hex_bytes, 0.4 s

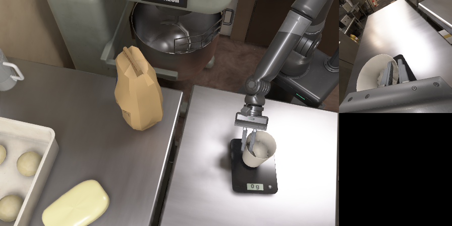R 264 1187 483, -15 53 -84, -96 12 25, 16. Camera 1297, -1 89 47, 100 1 0

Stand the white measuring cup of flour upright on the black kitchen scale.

7CC805822800800800E7D
